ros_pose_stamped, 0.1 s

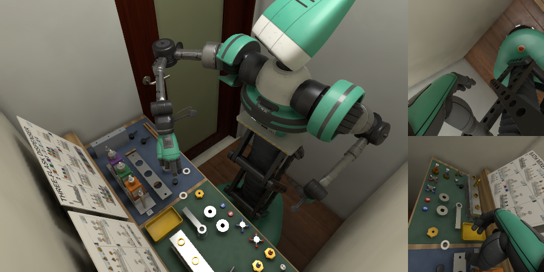R 422 -127 1066, 0 0 -100, 53 85 0, 43, tips 14 18 124, 24 76 126, 6 76 125, -10 40 66, -21 39 59. L 26 209 834, -37 -74 -56, 25 -66 71, 96, tips 15 12 123, 21 -106 124, 4 -106 125, -13 -107 122, -28 -104 102. Base. Camera 716 331 1846, -45 -47 -76, -72 70 0
right_pose: {position: {x: 0.4219, y: -0.1270, z: 1.0658}, orientation: {x: 0.274, y: 0.962, z: 0.000, w: 0.001}}
right_gripper: {position: 0.0427}
right_thumb: {thumb_x: 0.0144, thumb_y: 0.0178, thumb_z: 0.1241}
right_index: {index_x: 0.0235, index_y: 0.0755, index_z: 0.1256}
right_middle: {middle_x: 0.0062, middle_y: 0.0756, middle_z: 0.1254}
right_ring: {ring_x: -0.0097, ring_y: 0.0403, ring_z: 0.0660}
right_little: {little_x: -0.0210, little_y: 0.0394, little_z: 0.0593}
left_pose: {position: {x: 0.0258, y: 0.2091, z: 0.8336}, orientation: {x: 0.883, y: 0.036, z: -0.224, w: 0.411}}
left_gripper: {position: 0.0960}
left_thumb: {thumb_x: 0.0151, thumb_y: 0.0120, thumb_z: 0.1231}
left_index: {index_x: 0.0211, index_y: -0.1057, index_z: 0.1242}
left_middle: {middle_x: 0.0040, middle_y: -0.1062, middle_z: 0.1253}
left_ring: {ring_x: -0.0126, ring_y: -0.1069, ring_z: 0.1215}
left_little: {little_x: -0.0282, little_y: -0.1044, little_z: 0.1022}
base: {forward: 0.0000, left: 0.0000, turn_left: 0.000}

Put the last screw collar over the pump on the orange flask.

right_pose: {position: {x: 0.4221, y: -0.1274, z: 1.0658}, orientation: {x: 0.274, y: 0.962, z: 0.000, w: 0.001}}
right_gripper: {position: 0.0426}
right_thumb: {thumb_x: 0.0142, thumb_y: 0.0179, thumb_z: 0.1241}
right_index: {index_x: 0.0235, index_y: 0.0754, index_z: 0.1257}
right_middle: {middle_x: 0.0061, middle_y: 0.0760, middle_z: 0.1254}
right_ring: {ring_x: -0.0098, ring_y: 0.0405, ring_z: 0.0653}
right_little: {little_x: -0.0217, little_y: 0.0394, little_z: 0.0588}
base: {forward: 0.0011, left: 0.0016, turn_left: 0.010}
